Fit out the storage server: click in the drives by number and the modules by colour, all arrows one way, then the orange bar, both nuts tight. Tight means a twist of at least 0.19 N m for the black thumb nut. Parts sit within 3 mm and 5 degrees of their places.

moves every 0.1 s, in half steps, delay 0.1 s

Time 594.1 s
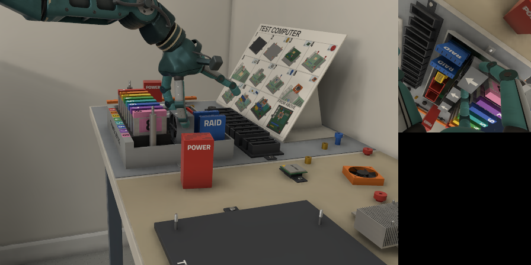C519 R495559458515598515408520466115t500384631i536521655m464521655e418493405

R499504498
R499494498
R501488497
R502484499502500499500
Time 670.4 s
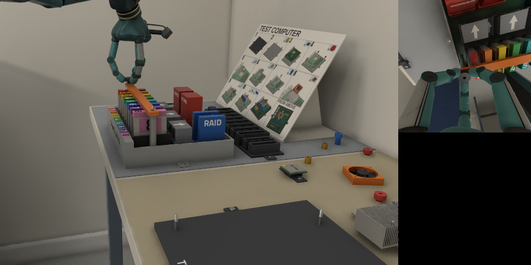C519 R455550507496599490462490408021t500481651i516509653m483510653e412493442

R500502500500454500500t500498500i501501499m499501499
R498496499500412500500t500496500i503502499m498501499
R498494499500388500500m497502499
R498496499500380500500i502501500m498501500
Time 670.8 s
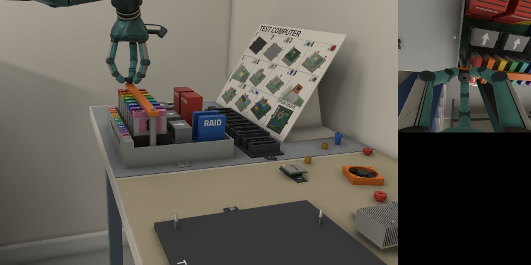C519 R454550506501599489507489401027t500478652i518511652m481511652e414492443

R499498502500380500500i502501500m498501500
R500500500500380500500t500499501i502501501
R500500500500380500500
R500500500499380502500t500499501
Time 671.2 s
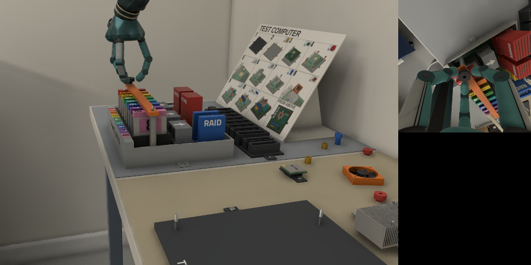C519 R454550506510599494582489444031t500476652i521512652m479512652e421486448

R500498500499380502500t500499500
R501498498500380500500
R501500498500382500500
R500500500500382500500
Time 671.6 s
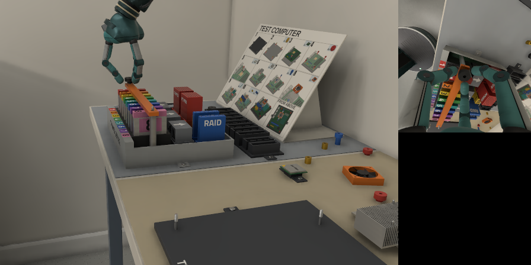C519 R455550506511599504595489529033t500475652i521512653m479512652e426476457

R500498500500380500500
R500498500500380500500
R500500500498380499500
R500500500498380499500
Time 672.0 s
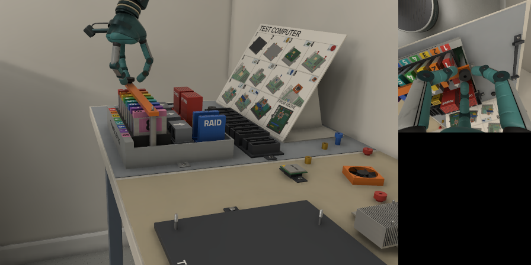C519 R455550506504599511536489592033t500475652i521512653m479512652e425471464

R500500500500382500500
R500500500500382500500
R500502500501382498500
R500502500501380498500
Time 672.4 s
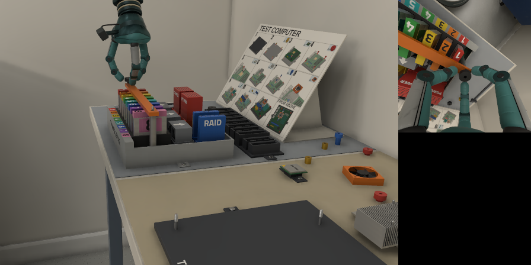C519 R455550506494599510451489587033t500475652i521512653m479512652e418478461

R500500500498380499500
R500500500498380499500
R499500502500382500500
R500500500502382501500
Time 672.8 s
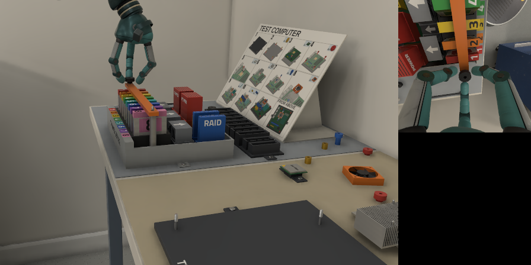C519 R455550506489599501402489516033t500475652i521512653m479512652e412488452

R500500500503380499500
R500500500501382498500
R500500500501416498500
R502500501501464498500
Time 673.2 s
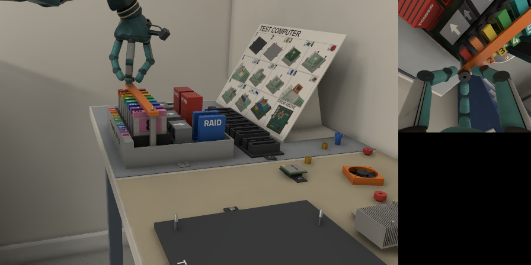C519 R455550507492599493424489436033t500475652i521512653m479512652e410493445

R500502500500492500500
hold
R501500498t500501500i499499500
Rt500505500i495497500m503498501
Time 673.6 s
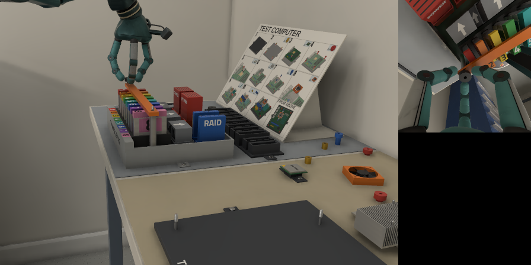C519 R455550507493599493429490430033t500475652i521512653m479512652e410493444

R501500498500502500500
Rt500505500i495497500m504498500
R498500499500504500500t500501500i498499499
R500500500500508500500t500510496i487493493m514492493
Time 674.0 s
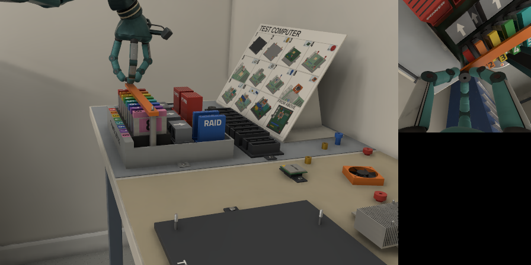C519 R455550507493599493429490431023t500480652i516510653m482511653e410493443

R500500500500514500500t500517491i479488486m522487486
R500500500500546500500t500518491i478487486m523487486
R501500498499588502500t500517491m523487485
R499498497499612502500t500518491i477487485m525486484
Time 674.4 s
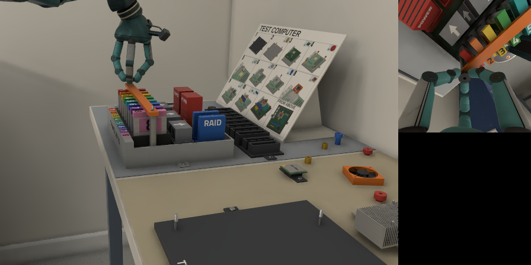C519 R455550506491599495413489452018t500483651i514508651m483510652e410493444

R498498499498618499500t500521488i474485481m529483480
R500498500498620499500t500523486i471483478m532482476
R500498500500620500500t500524485i470483477
R500498500500620500500m533481475
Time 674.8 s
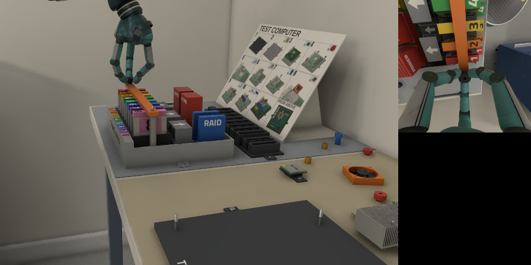C519 R455550506490599504407489536018t500484651i514508651m483510652e412488452

R500498500500620500500i469482476m534480474
R501498503500620500500t500524485i468482475m534480473
R502498501499620502500
R502498501499620502500
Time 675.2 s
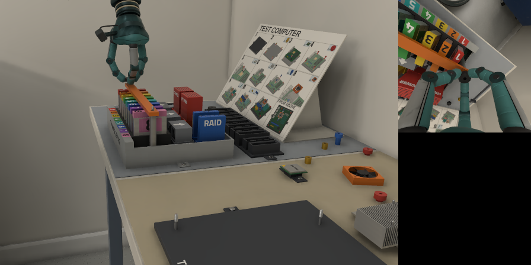C519 R454550506497599511470489595017t500484650i514508651m484509652e417479460

R502498501499620502500m535480472
R502498501500620500500t500525485
R502498501502622501500
R504498500502622501500
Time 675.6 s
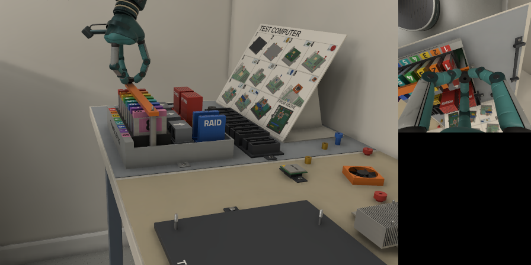C519 R454550506507599508555489583017t500484650i514508651m484509652e424471464

R504498500502622501500
R504498500502620501500
R503498497504620502500
R503498497504620502500
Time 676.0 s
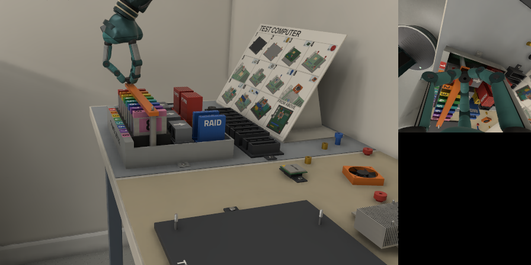C519 R454550507511599500599489509017t500484650i514508651m484509652e426476458

R503498497502622501500
R503498497502622501500
R502498496503622499500
R502498496503622499500t500524486i469483476m534481473
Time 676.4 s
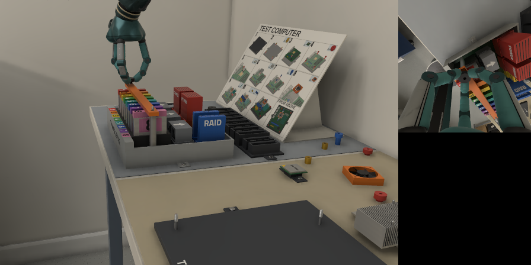C519 R454550507507599491569489428017t500484651i514508651m484509652e421485449

R502498496503620499500
R500498496503620499500
R500498496501618498500
R499498497503584499500
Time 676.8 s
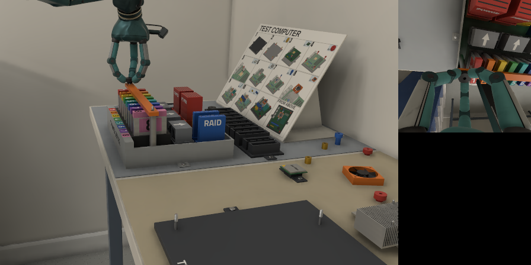C519 R455551507498599489487488402017t500483651i514508651m484509652e414492443

R498498499503538497500i469484477
R498498499501508498500
hold
Rt500522488i472485480m531482477
